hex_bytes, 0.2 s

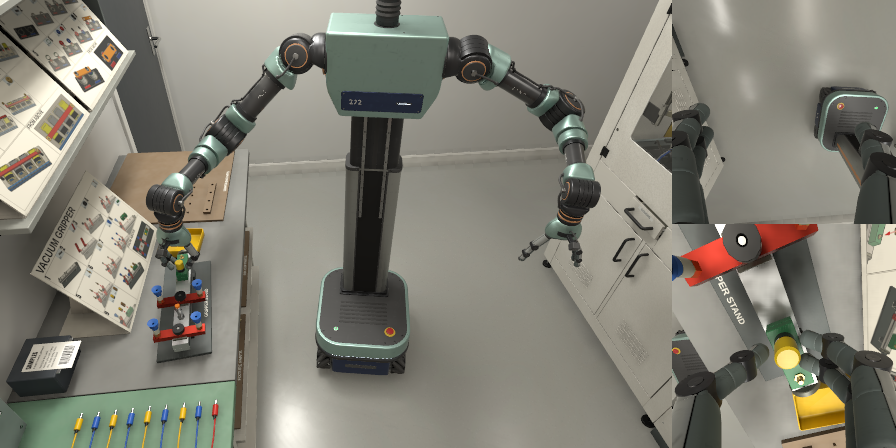R -436 930 871, -7 100 1, -99 -7 9, 27, tips 0 -22 145, 12 22 147, -12 21 146. L 617 908 881, 0 100 0, -100 0 7, 126, tips 0 75 145, 12 -74 147, -12 -74 147. Base. Camera 1046, 1 66 75, 100 -1 0

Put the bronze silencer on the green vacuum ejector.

800800800800800800C1B8008008008007F4800800800800800800800800800800000800800800800800800800800800800800800
